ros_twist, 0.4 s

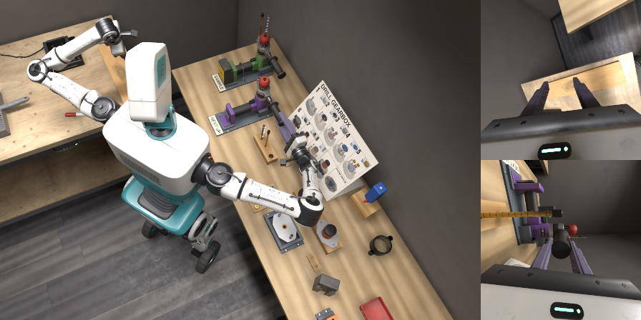R 492 -256 166, 56 83 1, 14 -10 99, 41. L 372 461 249, 36 25 -90, -63 -64 -43, 62. Base. Camera -346 -517 1506, 39 20 -90, 53 -85 4

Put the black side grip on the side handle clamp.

right_twist: {linear: {x: 0.000, y: 0.001, z: -0.002}, angular: {x: 0.58, y: 0.86, z: 0.01}}
right_gripper: {position: 0.052}
left_twist: {linear: {x: 0.000, y: 0.000, z: 0.000}, angular: {x: 0.00, y: 0.00, z: 0.00}}
left_gripper: {position: 0.062}
cmd_vel: {linear: {x: 0.000, y: 0.000}, angular: {z: 0.000}}
